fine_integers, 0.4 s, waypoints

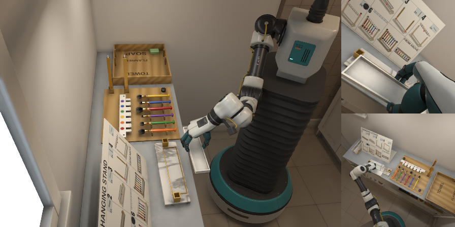R 608 -260 145, 0 0 -100, 57 -82 0, 49, tips 15 15 124, 24 80 125, 6 80 125, -10 43 56, -22 42 51. Base. Camera 1356 -66 1016, -68 -28 -68, -43 90 6
60840,-25975,14484,29952,9448,-39,4931,1534,1543,12434,2397,7960,12515,621,7987,12514,-1036,4294,5579,-2188,4178,5057,0,0,0

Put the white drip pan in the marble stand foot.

64463,-30463,9190,29572,9324,134,3438,1619,2896,12239,2268,7205,12436,600,7345,12328,-1059,4324,5561,-2148,4175,5052,-2,-4,5
